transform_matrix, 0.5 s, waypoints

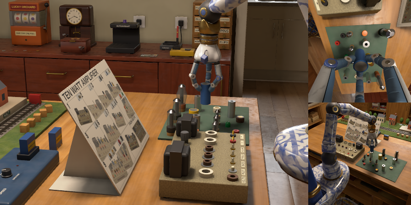R 454 -133 167, 2 -1 -100, 84 -54 2, 28, tips 0 -20 146, 20 12 146, -20 12 146. Base. Camera 341 1435 594, 17 -94 -30, -98 -18 0
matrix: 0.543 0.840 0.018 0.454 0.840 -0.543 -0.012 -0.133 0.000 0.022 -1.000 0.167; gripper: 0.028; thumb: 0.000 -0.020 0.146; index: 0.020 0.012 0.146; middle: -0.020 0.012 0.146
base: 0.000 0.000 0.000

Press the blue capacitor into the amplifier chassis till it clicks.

matrix: 0.542 0.840 0.018 0.423 0.840 -0.542 -0.003 -0.010 0.007 0.017 -1.000 0.164; gripper: 0.013; thumb: 0.000 0.005 0.133; index: -0.011 -0.007 0.125; middle: 0.010 -0.004 0.127
